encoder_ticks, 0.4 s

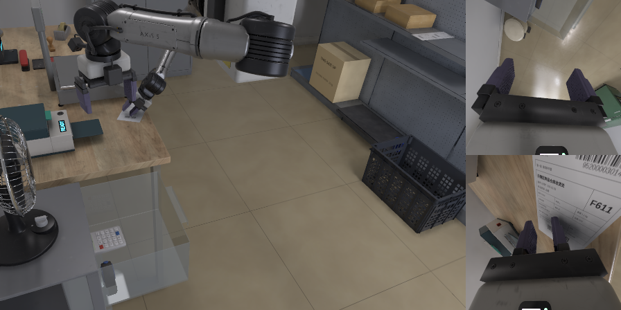R joints -10 59 -46 113 -18 -53 3, 331 -372 241, 66 -17 -73, -71 19 -68, 29. L joints 129 55 -121 103 111 -87 147, 499 331 714, 0 0 -100, -96 -27 0, 94. Torso joints 564. Base. Camera 598 1116 1169, -38 -69 -61, -91 41 9
1940,2718,1521,3333,1838,1448,2082,29,3512,2676,669,3223,3309,1058,3723,94,564,0,0,2048

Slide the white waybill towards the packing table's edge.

1874,2742,1530,3368,1784,1441,2134,30,3513,2677,669,3224,3309,1057,3724,94,563,0,0,2048
